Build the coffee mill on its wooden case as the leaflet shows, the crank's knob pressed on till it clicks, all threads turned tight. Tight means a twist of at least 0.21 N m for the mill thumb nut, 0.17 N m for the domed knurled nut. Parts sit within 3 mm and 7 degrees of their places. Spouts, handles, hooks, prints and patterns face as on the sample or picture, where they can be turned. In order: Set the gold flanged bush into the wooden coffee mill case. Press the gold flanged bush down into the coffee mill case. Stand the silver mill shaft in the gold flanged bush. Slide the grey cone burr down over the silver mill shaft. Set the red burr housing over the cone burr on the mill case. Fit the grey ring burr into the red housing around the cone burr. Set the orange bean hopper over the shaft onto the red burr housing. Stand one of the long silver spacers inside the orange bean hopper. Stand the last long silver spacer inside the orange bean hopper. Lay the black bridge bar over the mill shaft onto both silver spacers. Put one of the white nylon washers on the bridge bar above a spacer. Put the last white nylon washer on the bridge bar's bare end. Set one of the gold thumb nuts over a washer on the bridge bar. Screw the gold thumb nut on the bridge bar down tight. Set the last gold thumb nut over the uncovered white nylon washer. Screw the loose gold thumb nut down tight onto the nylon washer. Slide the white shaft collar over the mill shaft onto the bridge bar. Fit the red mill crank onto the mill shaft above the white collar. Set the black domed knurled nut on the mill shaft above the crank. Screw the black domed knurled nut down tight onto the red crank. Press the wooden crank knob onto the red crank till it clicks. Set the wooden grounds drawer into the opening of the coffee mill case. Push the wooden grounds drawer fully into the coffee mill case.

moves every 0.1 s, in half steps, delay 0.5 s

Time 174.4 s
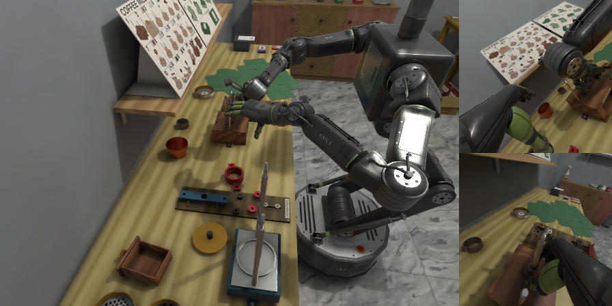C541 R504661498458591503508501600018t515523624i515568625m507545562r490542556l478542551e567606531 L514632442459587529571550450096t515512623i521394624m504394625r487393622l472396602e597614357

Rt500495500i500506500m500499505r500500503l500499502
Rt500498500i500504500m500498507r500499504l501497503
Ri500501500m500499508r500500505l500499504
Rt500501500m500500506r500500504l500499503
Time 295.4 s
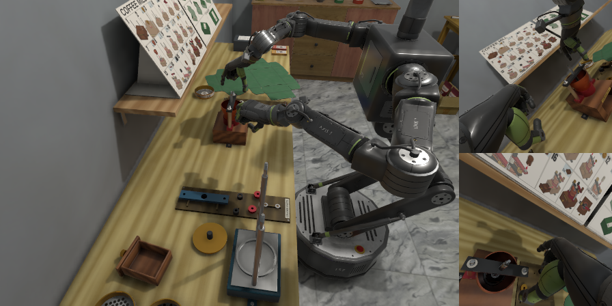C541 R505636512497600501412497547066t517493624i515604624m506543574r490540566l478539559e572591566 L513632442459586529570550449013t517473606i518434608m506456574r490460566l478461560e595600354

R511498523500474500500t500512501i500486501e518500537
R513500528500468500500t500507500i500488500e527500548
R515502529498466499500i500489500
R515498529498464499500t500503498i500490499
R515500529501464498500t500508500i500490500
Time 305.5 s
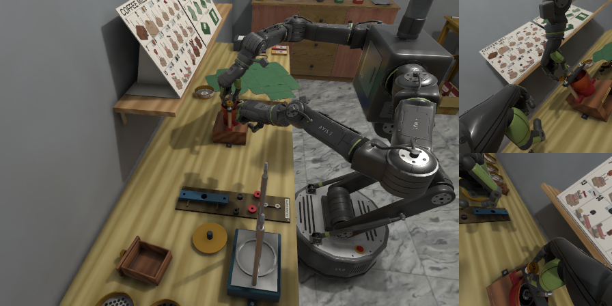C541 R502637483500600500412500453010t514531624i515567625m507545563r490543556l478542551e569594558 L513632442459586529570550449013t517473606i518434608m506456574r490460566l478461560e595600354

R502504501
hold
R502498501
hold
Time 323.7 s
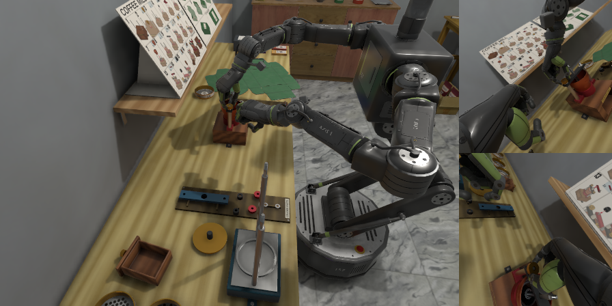C541 R501641483505600502412505453009t511530623i516563625m507545563r490543556l478542551e568594555 L513632442459586529570550449013t517473606i518434608m506456574r490460566l478461560e595600354

R503494503500538500500
R503494503501536498500e494486470
R503494503501528498500t514544475
R503494503500520500500
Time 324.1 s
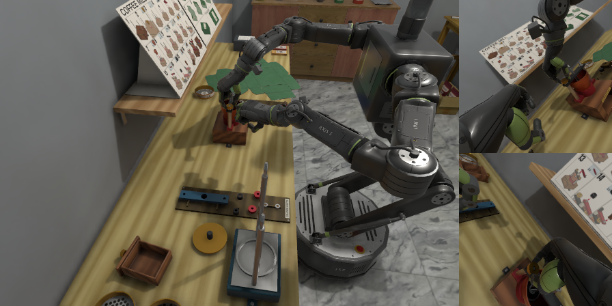C541 R501641483505600501402505480009t510530623i516564625m507545563r490543556l478542551e568593552 L513632442459587529570550449013t517473606i518434608m506456574r490460566l478461560e595600354

R504494506500514500500
R502494505502514501500
R503494503503514499500
R503494503501514498500
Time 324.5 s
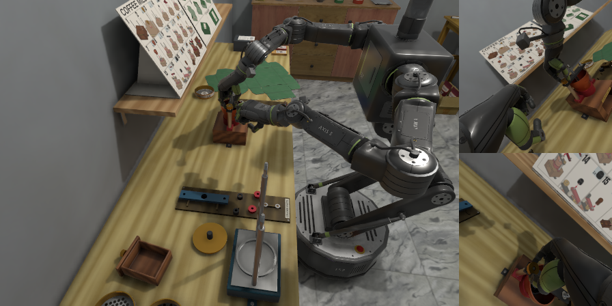C541 R501641483506600499400506508009t510530623i516564625m507545563r490543556l478542551e567591548 L513632442459587529570550449013t517473606i518434608m506456574r490460566l478461560e595599354

R503494503501514498500t515544475i509457474
R503494503500514500500
R502494505500514500500
R502494505501514498500t516545474
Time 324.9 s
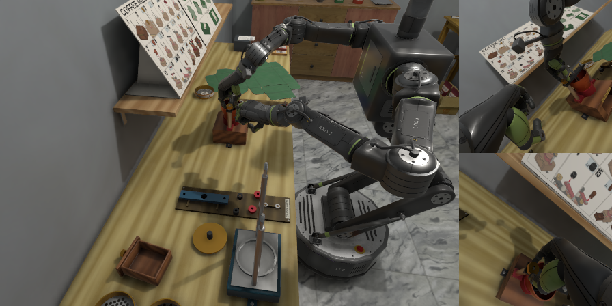C541 R501641483505600499402505520009t511530623i516564625m507545563r490543556l478542551e566591546 L513632442459587529570550449013t517473606i518434608m506456574r490460566l478461560e595599354

R503494503501514498500
R503498503500500500500
hold
hold
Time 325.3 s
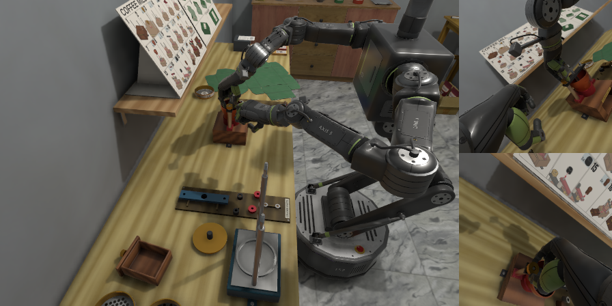C541 R501641483505600498405505529009t511530623i516564625m507545563r490543556l478542551e566590543 L513632442459587529570550449013t517473606i518434608m506456574r490460566l478461560e595599354

hold
Rt516545474i509458475
Rt516544475i508458476
Rt509523492i503478492
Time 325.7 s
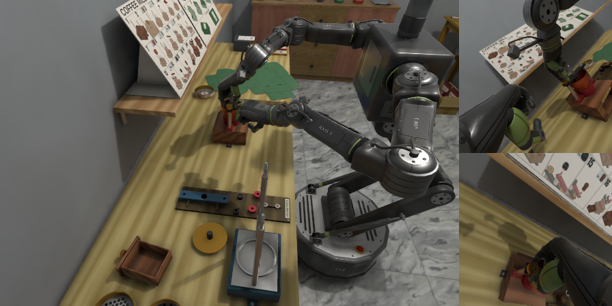C541 R501641484505600498406505534009t511530623i516564625m507545563r490543556l478542551e566591542 L513632442459586529570550449013t517473606i518434608m506456574r490460566l478461560e595599354

Rt499500500i500501500
Rt500498500i500503500
Rt500496500i499504500
Rt502492500i499507500m500499503r500499502l500499502
Rt503493500i499508500m500499507r501497504l500499503
R503498499t502497500i499503500m499498507r500498506l501497504
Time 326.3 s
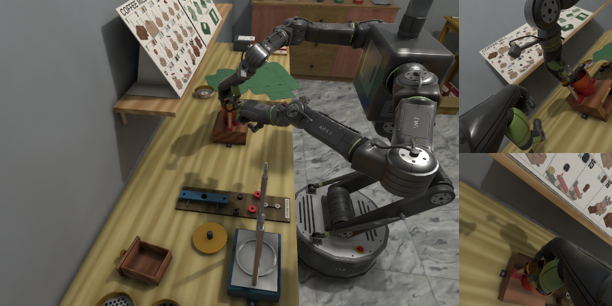C541 R501641484505600498406505533010t512529624i517564625m507545563r490543556l478542551e566591542 L513632442459586529570550449013t517473606i518434608m506456574r490460566l478461560e595599354

Ri499499500m499500506r500499504l501499505
R502484501t501501500m500500504
R504462501t501498500i500502500r500500502l500500503
R520450510499496502500i500502500m500500502r500500502
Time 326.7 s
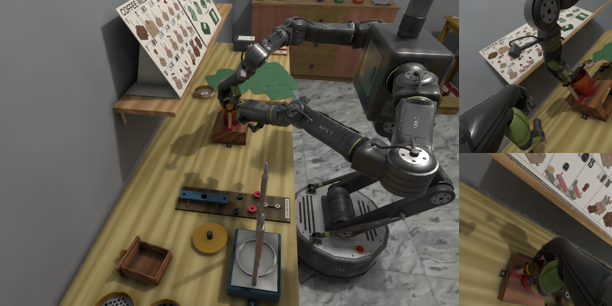C541 R501641484505600498406505534019t513523624i516571625m507544565r490542557l478541552e566591542 L513632442459586529570550449013t517473606i518434608m506456574r490460566l478461560e595599354

R547452522499490502500r500500502l500500502
R573466533499486502500r500500502e515482574
R590484540501482503500r500500502e522490585
R595502548501478503500e529498590
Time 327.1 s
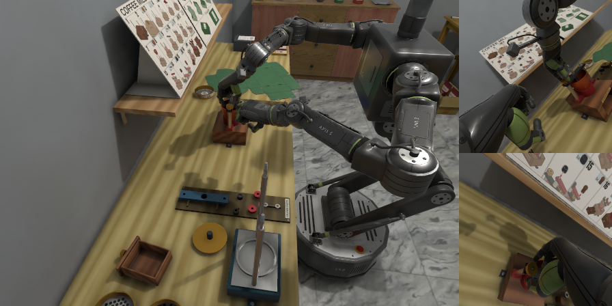C541 R501639484505600498406505534021t514521624i515572625m506543573r490540562l479539557e566590542 L513632442459587529570550449013t517473606i518434608m506456574r490460566l478461560e595599354

R592518556500478500500e535506590
R577536563500476500500
R555554569501476503500
R534568575501478503500
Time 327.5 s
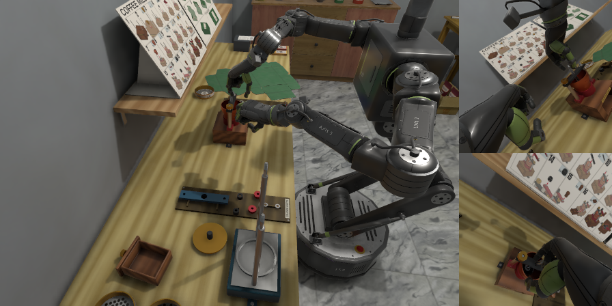C541 R513631489504600499404504526024t515519624i515574625m506543574r490540565l478539560e568586552 L513632442459586529570550449013t517473606i518434608m506456574r490460566l478461560e595599354

R518574573500478500500
R510578572500478500500
R507580573501480503500e560534558
R506578570501482503500e557528549
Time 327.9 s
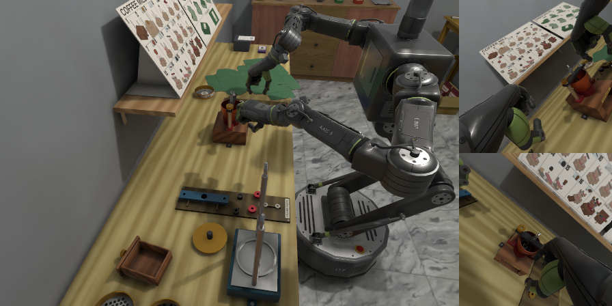C541 R530637501502600499400502509024t515519624i515574625m506543574r490540566l478539560e575587572 L513632442459586529570550449013t517473606i518434608m506456574r490460566l478461560e595599354

R506576564499482502500e552528538
R506568547500486500500
R504552525
R502530507
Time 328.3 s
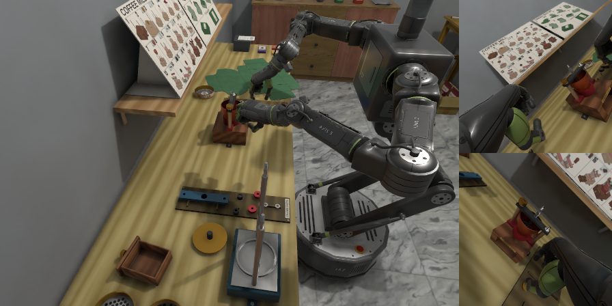C541 R534654517501600500400501492024t515519624i515574625m506543574r490540566l478539560e588597589 L513632442459587529570550449013t517473606i518434608m506456574r490460566l478461560e595599354

R502510501499500502500
hold
hold
hold
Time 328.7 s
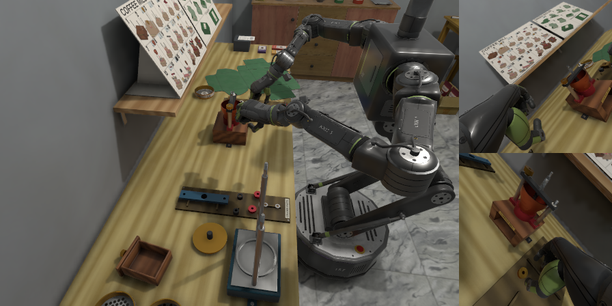C541 R535670529501600500402501480024t515519624i515574625m506543574r490540566l478539560e599603598 L513632442459587529570550449013t517473606i518434608m506456574r490460566l478461560e595599354

hold
R498498499
R498500499
hold
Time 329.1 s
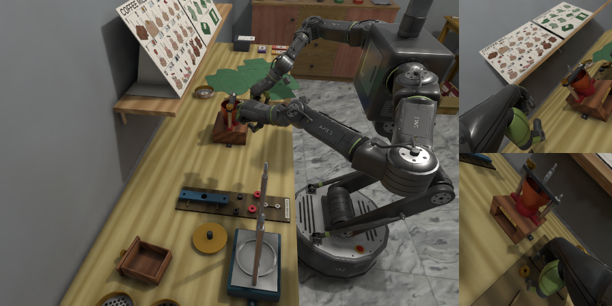C541 R535673529500600500402500480024t515519624i515574625m506543574r490540566l478539560e599605598 L513632442459587529570550449013t517473606i518434608m506456574r490460566l478461560e595599354

hold
R502500501
R504516500
R505532498
R505538498
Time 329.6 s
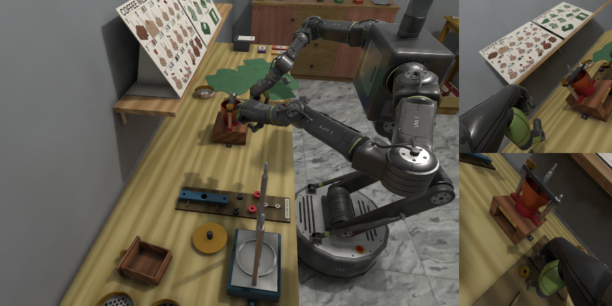C541 R534673529500600500402500480024t515519624i515574625m506543574r490540566l478539560e599605598 L513632442459587529570550449013t517473606i518434608m506456574r490460566l478461560e595599354

R503534499500498500500
R502520501
hold
hold
Rt500504500i500495500
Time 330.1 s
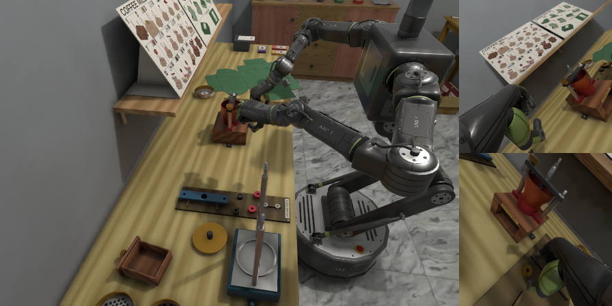C541 R535677529500600500402500480024t515519624i515574625m506543574r490540566l478539560e599607597 L513632442459586529570550449013t517473606i518434608m506456574r490460566l478461560e595599354

hold
Ri500495500
Rt500503501i500495500
Ri500495500
Rt500503500i500495500
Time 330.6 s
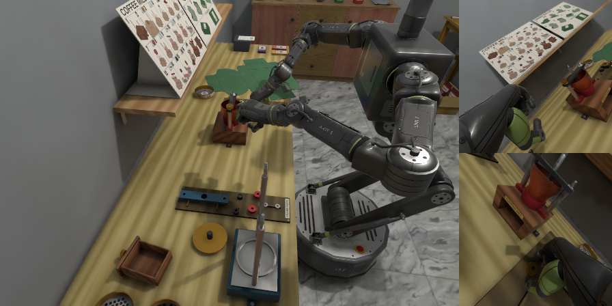C541 R535682529500600500402500479024t515519624i515574625m506543574r490540566l478539560e599610597 L513632442459587529570550449013t517473606i518434608m506456574r490460566l478461560e595599354

Rt500505500i500495500
Rt500506500i500499500
Rt500505499i500495499
Rt501510497i501489497m500500497r500500497l501500498
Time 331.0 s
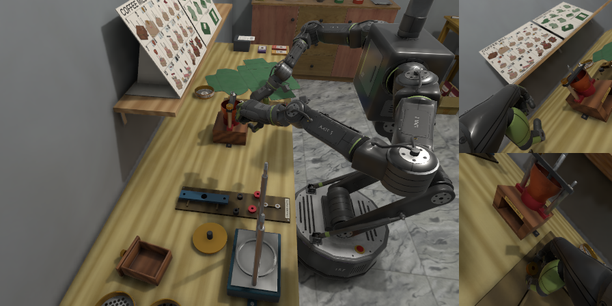C541 R535681529500600500402500479017t515523624i515568625m506543574r490540566l478539560e599610597 L513632442459587529570550449013t517473606i518434608m506456574r490460566l478461560e595599354

Rt501514496i502484495
Rm500500497r500500497l501500497
Rt502515496i503485495m500500497r500500497
Rm500500497r500500497l501500498
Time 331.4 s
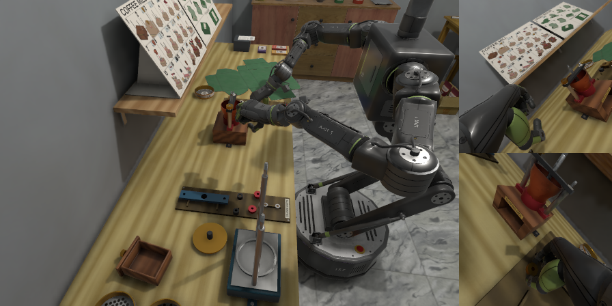C541 R535681529500600500402500479013t515526625i515565626m506543574r490540566l478539560e599610597 L513632442459587529570550449013t517473606i518434608m506456574r490460566l478461560e595599354

Rm500500497r500500497l500500498
R502494501
R502478501m500500497r500501497l500500498
R500456500e497474503
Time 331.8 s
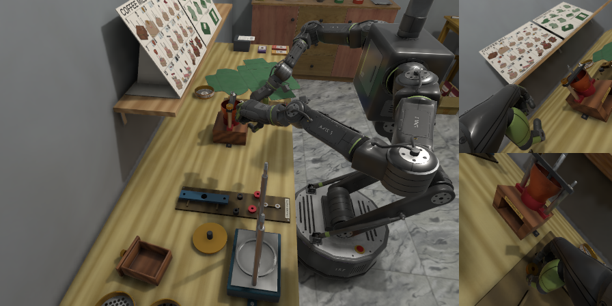C541 R535681529500600500402500479011t514527624i515563625m506543571r490540563l479539557e599610597 L513632442459587529570550449013t517473606i518434608m506456574r490460566l478461560e595599354

R500434500m500500497r500501498l500501498e498464506
R503416499e501456509
R502404501e502452507
R499398497t503515496m500501499r500501499l500501499e502452507
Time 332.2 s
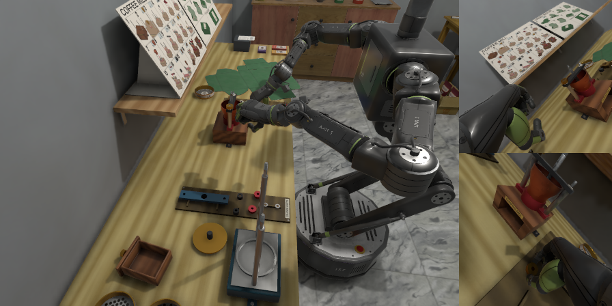C541 R535681529500600500402500479011t515527624i516563625m506543568r490540560l479539555e599610597 L513632442459587529570550449013t517473606i518434608m506456574r490460566l478461560e595599354

R486402491500498500500e488454493
R472408483500496500500
R453418472500494500500m500501499r499501499l500501499
R440432465501494498500
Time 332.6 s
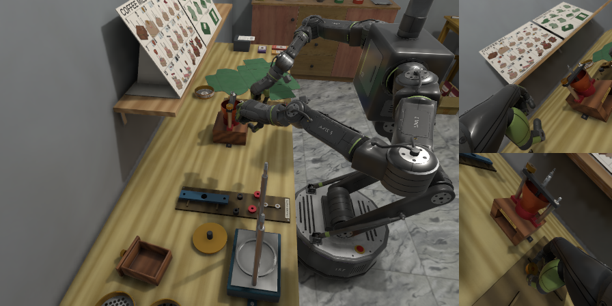C541 R535668529500600500402500479011t515527624i516563625m506543564r490541557l478540553e599602598 L513632442459587529570550449013t517473606i518434608m506456574r490460566l478461560e595599354

R430448459500494500500
R425460455499492502500
R424468457500492500500
R433476462500494500500e455490443
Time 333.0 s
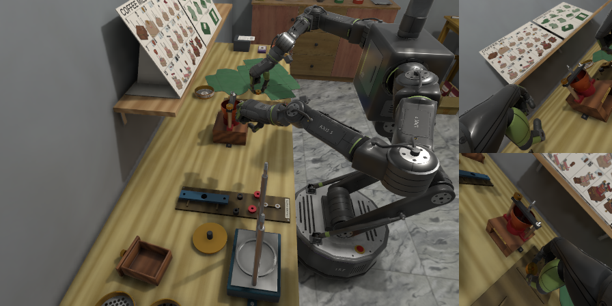C541 R531647527500600500402500478011t515527624i516563625m506544563r490542557l478541552e597592598 L513632442459586529570550449013t517473606i518434608m506456574r490460566l478461560e595599354

R458498476499496502500e471498462
R481518489e487508483
R496518499
hold
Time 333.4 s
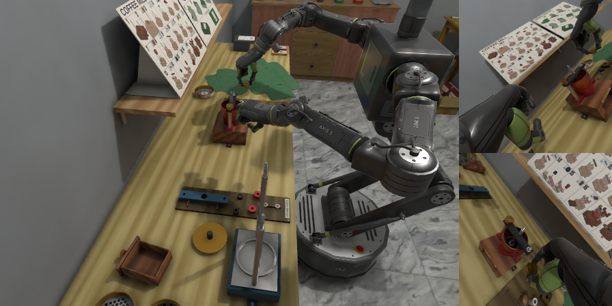C541 R516635518500600501404500473012t515527624i516563625m506545562r490542556l478542551e586587587 L513632442459587529570550449013t517473606i518434608m506456574r490460566l478461560e595599354

hold
hold
hold
hold
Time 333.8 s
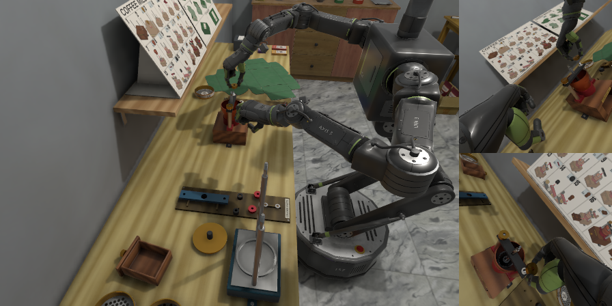C541 R505634511500600501405501470012t515527624i516563625m506545562r490542556l478542551e579587578 L513633442459587529570550449013t517473606i518434608m506456574r490460566l478461560e595599354

R503498503
hold
hold
hold
R501500503498500499500
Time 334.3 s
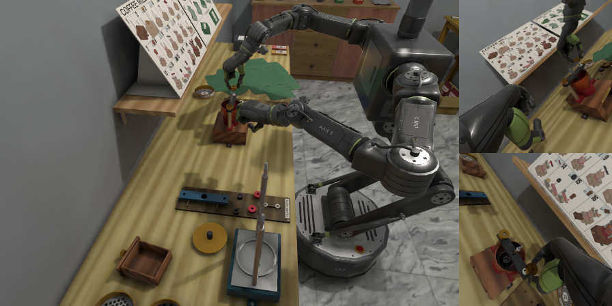C541 R505635511500600501405500470012t515527624i516563625m506545562r490542556l478542551e579587578 L513632442459586529570550449013t517473606i518434608m506456574r490460566l478461560e595599354

R501504503
R502506501498498499500
R502506501
R502506501
R502506501
R502508501
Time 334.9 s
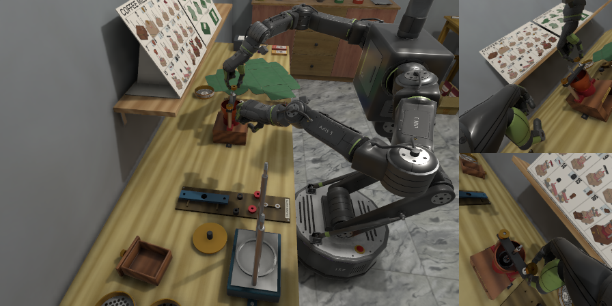C541 R505636512500600500405500470012t515527624i516563625m506545562r490542556l478542551e579588578 L513632442459586529570550449013t517473606i518434608m506456574r490460566l478461560e595599354

R502508501
R504506501
R503506503
Rt503515496r500501500
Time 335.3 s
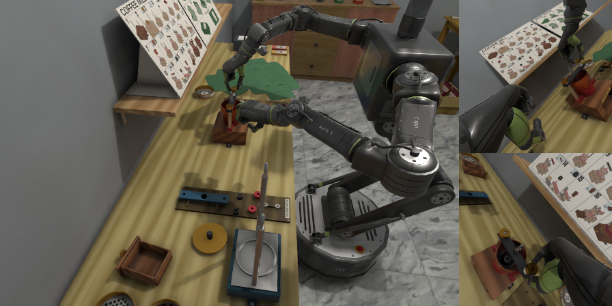C541 R505637511501600499405500469012t515527624i516563625m506545562r490542556l478542551e579589578 L513632442459587529570550449013t517473606i518434608m506456574r490460566l478461560e595599354

R504498501
hold
hold
hold
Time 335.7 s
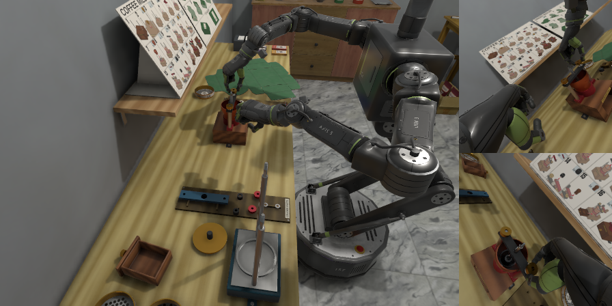C541 R505639511501600499405500469012t515527624i516563625m506545562r490542556l478542551e579590578 L513632442459587529570550449013t517473606i518434608m506456574r490460566l478461560e595599354

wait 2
Ri501486496
Rt501507498i500493498
Rt500499500i501500500
Rt500497500i501502500
Rt501496500i501504500
Rt501494500i500507500m500499503r500498502l501499502
Rt500496500i499507500m500498507r500497504l500499502
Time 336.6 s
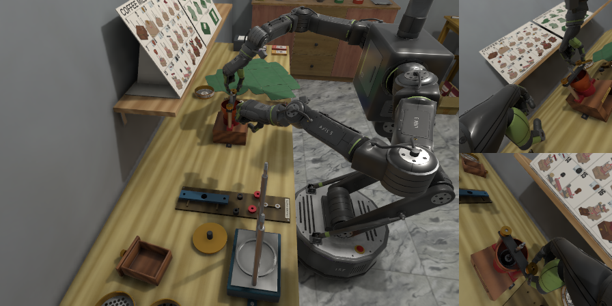C541 R505640511500600499405500469012t516528624i516563625m506545562r490543556l478542551e579590578 L513632442459587529570550449013t517473606i518434608m506456574r490460566l478461560e595599354

Rt499498500i499504500m500498507r500498506l501498505
Rt499500500i499501500m500499507l500499503
R502500501501500498500m500500505l501498503
R503504499503502492500r500500502l501498503
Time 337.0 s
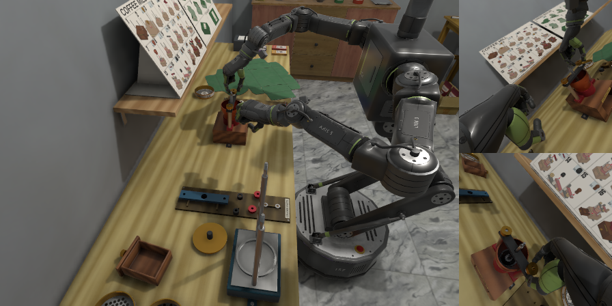C541 R505640511501600499405500469016t515525624i516567626m506545562r490543556l478542551e579590578 L513632442459586529570550449013t517473606i518434608m506456574r490460566l478461560e595599354

R497504486505502491500m500501502r500500502l501499503
R485500465r500500502
R468498465500500500500r500500502
R450498486r500500502l500500501
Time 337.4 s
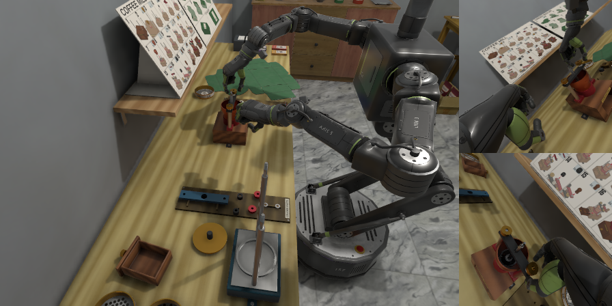C541 R505640511501600499405500469022t515521624i515573626m506543570r490540562l478540555e579590578 L513632442459586529570550449013t517473606i518434608m506456574r490460566l478461560e595599354

R452498514
R468500539t497505500
R501500549t494503500
R536500545t493499500
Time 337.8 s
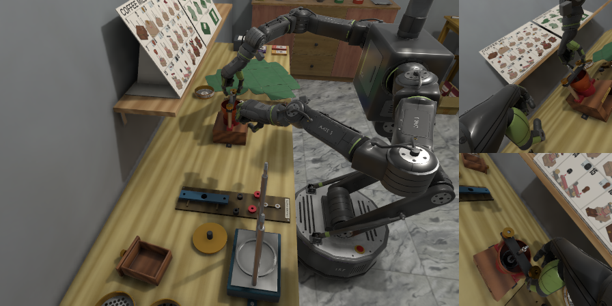C541 R504641508505600502405506470023t515520624i515573626m507544574r490540564l479539558e576590573 L513632442459587529570550449013t517473606i518434608m506456574r490460566l478461560e595599354

R556500523t494494501e526494546
R560502492t497487502e517488528
R538500465t501488502e499494497
R504498455t504493501
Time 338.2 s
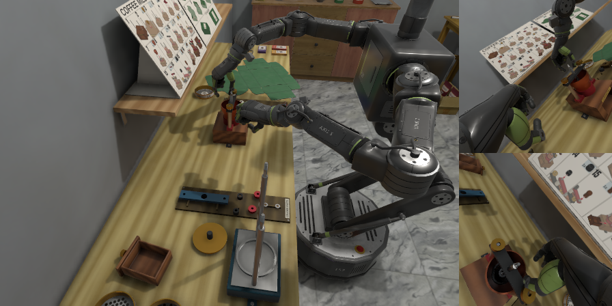C541 R494640507505600502405505470020t520523624i515573626m507544574r490540566l479539559e573591567 L513632441459586529570550450013t517473606i518434608m506456574r490460566l478461560e595599354

R471498468t503500500
R450502490
R452500514t501504499
R470498540t498507499
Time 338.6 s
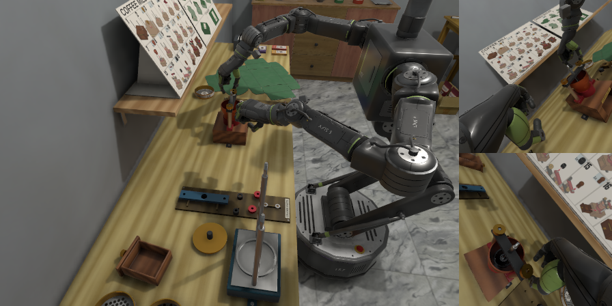C541 R503641513505600502405505470019t510524624i515573626m507544574r490540566l479539559e577590576 L513632443459587529570550449013t517473606i518434608m506456574r490460566l478461560e595599354

R503498550t495505499
R536500545t493500500
R556500523t493494501
R560502492t496487502e516494527
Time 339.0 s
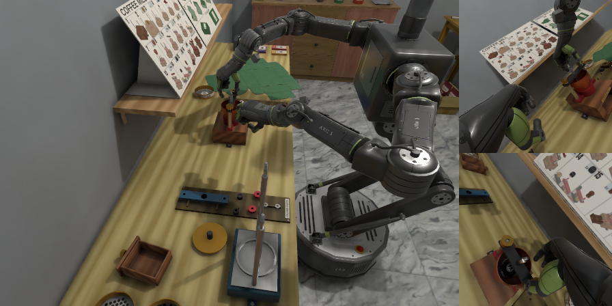C541 R498641505505600502405505470027t517516625i515573626m507544574r490540566l479539559e573591568 L513632442459586529570550450013t517473606i518434608m506456574r490460566l478461560e595599354

R540500466t501487502e499492497
R507498453t504492501e484496473
R472500466t504498501
R448498489t503502500
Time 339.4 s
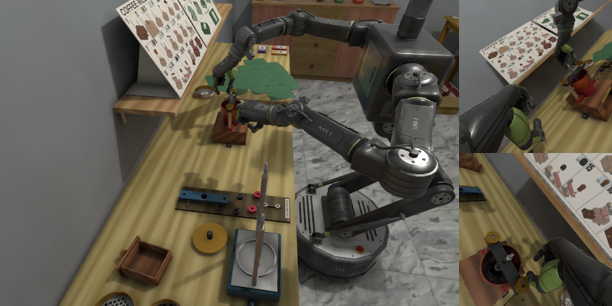C541 R496640512504600502405505470010t516533622i515573626m507544574r490540566l479539559e575591572 L513633442459587529570550449013t517473606i518434608m506456574r490460566l478461560e595599354

R453502517
R470500540t498507499
R503498550t494505499
R536498545t493500500
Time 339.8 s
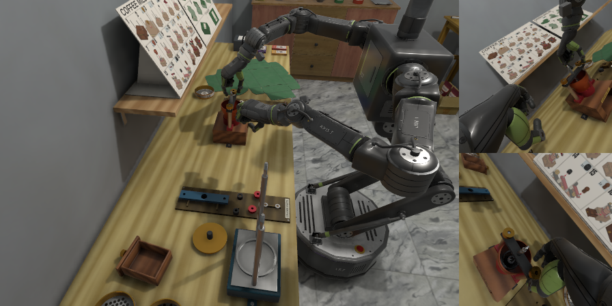C541 R504641507505600502405505470024t512519624i515573626m507544574r490540566l479539559e576590573 L514632442459586529570550449013t517473606i518434608m506456574r490460566l478461560e595599354

R556500521t493494501
R560500492t497488502e516494527
R540500468t501487502e499492497
R507498453t504492501
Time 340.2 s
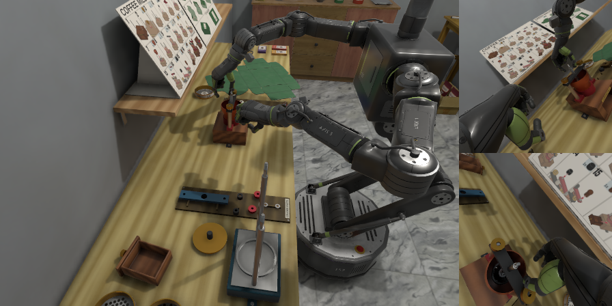C541 R494641507505600502405505470020t520523624i515573626m507544574r490540566l479539559e573591567 L513633441459587529570550450013t517473606i518434608m506456574r490460566l478461560e595599354

R474500467t504498501
R448496489t503502500
R451502516
R470500540t497507499
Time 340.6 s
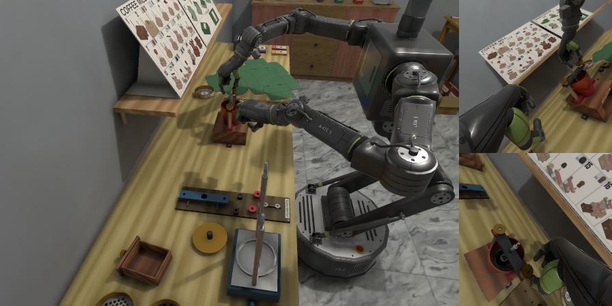C541 R502641513505600502405505470018t509525624i515573626m507544574r490540566l479539559e577591576 L513632443459587529570550449013t517473606i518434608m506456574r490460566l478461560e595599354

R503498550t494505499
R536500545t493500500
R556500521t494495501e526492546
R561500491t497489502
